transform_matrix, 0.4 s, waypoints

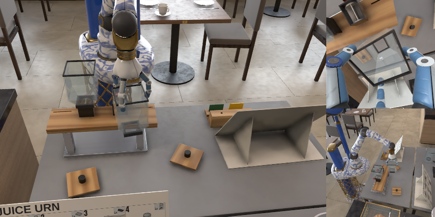R 533 -76 320, 2 1 -100, 92 39 2, 113, tips 0 -69 148, 51 30 148, -56 33 147. Base. Camera 1294 -304 891, -71 33 -62, 40 92 3
matrix: -0.386 0.922 0.023 0.533 0.923 0.386 0.006 -0.076 -0.003 0.024 -1.000 0.320; gripper: 0.113; thumb: 0.000 -0.069 0.148; index: 0.051 0.030 0.148; middle: -0.056 0.033 0.147
base: 0.000 0.000 0.000

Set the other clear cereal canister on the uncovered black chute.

matrix: -0.290 0.957 0.003 0.435 0.957 0.290 0.010 -0.079 0.008 0.006 -1.000 0.385; gripper: 0.099; thumb: 0.000 -0.047 0.149; index: 0.024 0.014 0.145; middle: -0.026 0.012 0.145
